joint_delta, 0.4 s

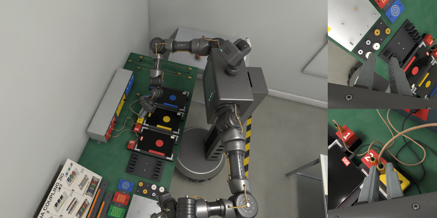R joints 79 18 -124 103 -6 -40 -72, 541 8 111, 52 52 -67, 65 -76 -8, 12. L joints 112 95 -105 98 -73 17 -65, 409 587 284, 35 -33 -88, 23 -88 42, 22. Torso joints 836. Base. Camera 440 757 1475, -4 -51 -86, -100 0 5

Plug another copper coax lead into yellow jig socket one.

R452504488461584517360488 L500500500499499501499500 B500500500
